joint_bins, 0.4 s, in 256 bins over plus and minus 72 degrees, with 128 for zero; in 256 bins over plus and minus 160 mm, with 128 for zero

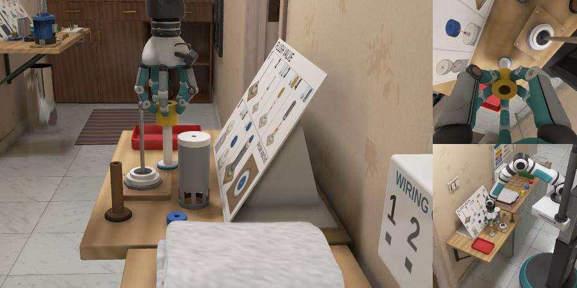R joints -37 53 100 0 27 -132, 477 320 877, 0 0 -100, -98 18 0, 39, tips 0 -28 146, 26 -8 146, 16 22 145, -17 23 146, -26 -9 145. Torso joints 823. Camera 758 -690 1157, -16 93 -33, 98 18 2

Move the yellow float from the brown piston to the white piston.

128 129 127 128 127 128 40 128 128 128 128 128 128 128 128 128 128 128 128 128 128 128 128
